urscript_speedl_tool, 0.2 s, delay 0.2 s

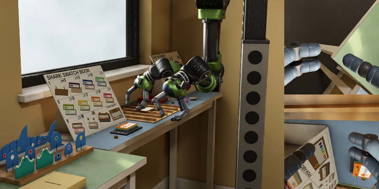R -40 433 2118, -40 89 -24, 84 25 -48, 47, tips 0 -32 145, 12 31 147, -12 31 147. L 93 362 1535, -23 85 -47, -92 -35 -17, 27, tips 0 23 129, 12 -22 131, -12 -22 131. Base. Camera 1270, 0 18 98, 100 0 0

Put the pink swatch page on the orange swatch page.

speedl(in_tool([0.090, -0.202, 0.057, -0.37, 0.54, 0.01]), a=5) # right
rq_move(159) # right
set_thumb([0.000, 0.000, 0.000]) # right
set_index([0.000, 0.000, 0.000]) # right
set_middle([0.000, 0.000, 0.000]) # right
speedl(in_tool([0.000, 0.001, 0.002, 0.00, 0.00, 0.00]), a=5) # left
rq_move(198) # left
set_thumb([0.000, 0.000, 0.000]) # left
set_index([0.000, 0.000, 0.000]) # left
set_middle([0.000, 0.000, 0.000]) # left
set_base([0.000, 0.000, 0.00])
